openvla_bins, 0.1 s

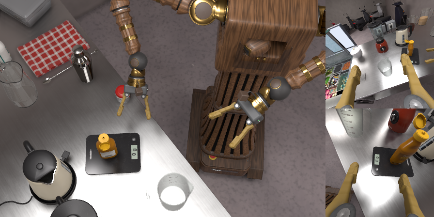R -111 23 1655, -9 95 28, -99 -11 6, 100. L 186 67 1316, -78 60 18, -49 -76 42, 100. Camera 1642, 0 -43 -90

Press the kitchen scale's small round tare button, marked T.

done
